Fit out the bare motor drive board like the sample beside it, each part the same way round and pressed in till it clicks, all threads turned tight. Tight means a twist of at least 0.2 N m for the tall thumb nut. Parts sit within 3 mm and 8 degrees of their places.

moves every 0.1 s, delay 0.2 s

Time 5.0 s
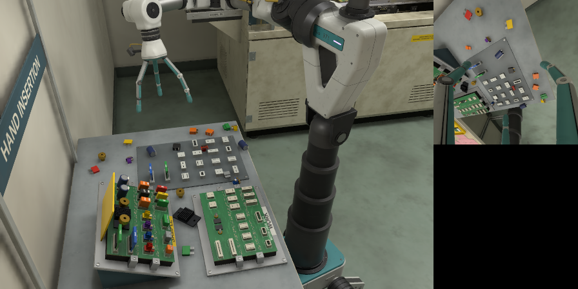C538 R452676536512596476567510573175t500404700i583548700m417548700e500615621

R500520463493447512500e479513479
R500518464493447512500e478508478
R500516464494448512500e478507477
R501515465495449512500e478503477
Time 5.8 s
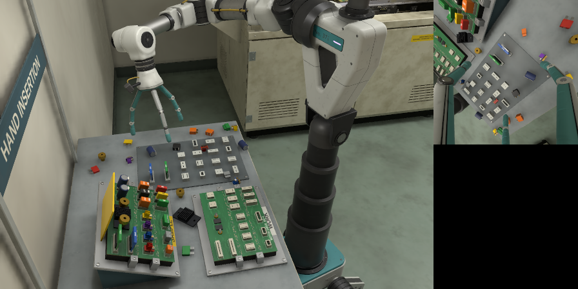C538 R452689513516596478457527586175t500404700i583548700m417548700e485622606

R500508476498457510500e483494479
R499506479499460510500e484493479
R499505481500462509500e486493481
R498504483500465509500e487493481
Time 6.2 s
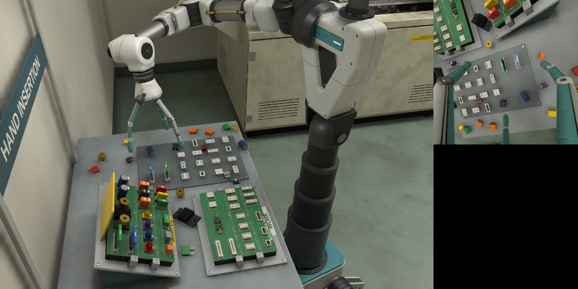C538 R452693506515597482421523557175t500404700i583548700m417548700e479621598

R498503485500468507500e489493484
R498503487501471507500e490493485
R498502489501475506500e492491489
R499501491501478505500e493494489
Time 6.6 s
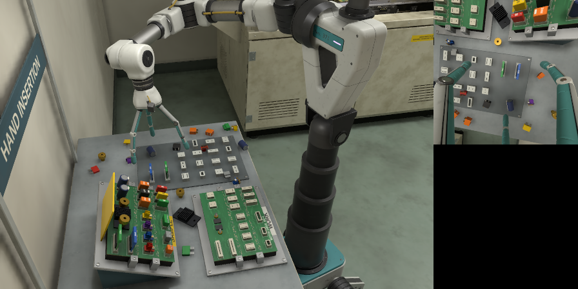C538 R450695500511599487402513515175t500404700i583548700m417548700e474619592

R499501493501482504500e495493493
R500500495501486503500
R500500496501490502500
R500499497501493502500
